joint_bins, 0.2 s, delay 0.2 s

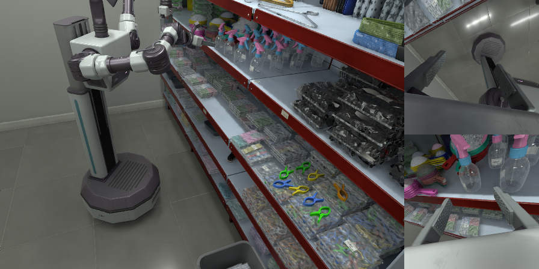R joints 101 -2 -74 97 -45 -33 118, 511 301 1145, 50 81 -31, 85 -52 0, 87. L joints 18 146 17 125 -79 65 130, 251 349 1166, 0 0 -100, 0 -100 0, 104. Torso joints 621. Camera 879 -1138 1592, -20 78 -59, 96 28 4

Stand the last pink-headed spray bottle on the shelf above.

done
